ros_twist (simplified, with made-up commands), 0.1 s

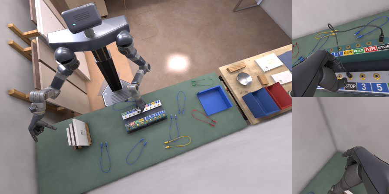R 556 -433 1282, 73 22 -64, 29 -96 1, 71, tips 15 -12 123, 15 106 124, 6 43 74, -10 41 66, -21 39 60. L 519 170 965, 10 -20 -97, -91 -42 -1, 14, tips 15 -26 124, 15 -67 125, 7 -44 74, -10 -40 66, -21 -39 60. Base. Camera 826 109 2131, -32 13 -94, 35 94 1

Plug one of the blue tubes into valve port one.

right_twist: {linear: {x: 0.000, y: 0.000, z: 0.000}, angular: {x: 0.00, y: 0.00, z: 0.00}}
right_gripper: {position: 0.071}
right_thumb: {thumb_x: 0.000, thumb_y: 0.000, thumb_z: 0.000}
right_index: {index_x: 0.000, index_y: 0.000, index_z: 0.000}
right_middle: {middle_x: 0.000, middle_y: 0.000, middle_z: 0.000}
right_ring: {ring_x: 0.000, ring_y: 0.000, ring_z: 0.000}
right_little: {little_x: 0.000, little_y: 0.000, little_z: 0.000}
left_twist: {linear: {x: -0.013, y: 0.027, z: 0.172}, angular: {x: 0.00, y: 0.00, z: 0.00}}
left_gripper: {position: 0.015}
left_thumb: {thumb_x: 0.000, thumb_y: 0.000, thumb_z: 0.000}
left_index: {index_x: 0.000, index_y: 0.000, index_z: 0.000}
left_middle: {middle_x: 0.000, middle_y: 0.000, middle_z: 0.000}
left_ring: {ring_x: 0.000, ring_y: 0.000, ring_z: 0.000}
left_little: {little_x: 0.000, little_y: 0.000, little_z: 0.000}
cmd_vel: {linear: {x: 0.000, y: 0.000}, angular: {z: 0.00}}
